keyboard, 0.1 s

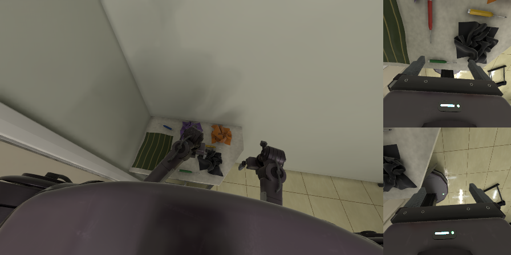R 318 693 177, 0 100 0, 99 0 -15, 110. L 7 669 252, 0 100 0, 99 0 -15, 110. Base. Head 9 57. Camera 1598, 0 84 54, 100 0 0

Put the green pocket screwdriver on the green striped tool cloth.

L> a1 f2 s1 q2
